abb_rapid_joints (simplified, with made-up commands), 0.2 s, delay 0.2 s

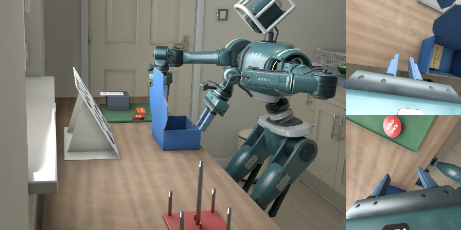R joints 84 36 -76 99 -94 101 -59, 470 -145 917, 0 0 -100, -86 -52 0, 74. L joints 98 78 -95 115 84 -65 34, 474 328 928, 43 -17 -88, -12 -98 13, 26. Torso joints 320. Base. Camera 1149 1817 1376, -34 -91 -25, -94 34 4
T_ROB_R: MoveAbsJ [83.6,35.9,-76.1,98.6,-93.9,100.7,-59.4], v10, fine, tool0;
T_ROB_R: g_MoveTo 73.8;
T_ROB_L: MoveAbsJ [97.7,78.3,-95.4,115.2,84.5,-64.6,33.8], v10, fine, tool0;
T_ROB_L: g_MoveTo 25.8;
Set_torso [320.2];
Set_base [0.0,0.0,0.0];

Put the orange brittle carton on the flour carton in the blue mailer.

T_ROB_R: MoveAbsJ [82.0,50.2,-74.3,101.2,-93.7,100.7,-57.4], v300, fine, tool0;
T_ROB_L: MoveAbsJ [97.7,78.2,-95.4,115.3,84.4,-64.6,33.8], v10, fine, tool0;
